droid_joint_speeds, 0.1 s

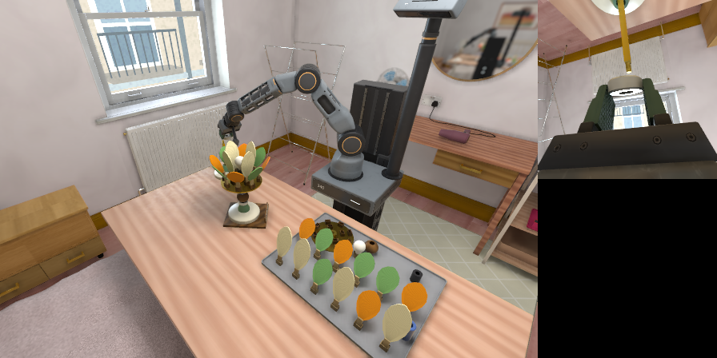R joints 56 32 89 -46 39 -103, 331 -535 1055, -14 -62 -77, 98 -21 -1, 39. Torso joints 533. Base. Camera 1068 467 1573, -61 -58 -54, -69 73 -1

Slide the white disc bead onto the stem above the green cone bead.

[0.02, 0.11, -0.04, -0.07, -0.08, 0.11, 0.64, 0.000, 0.000, 0.000, 0.00]
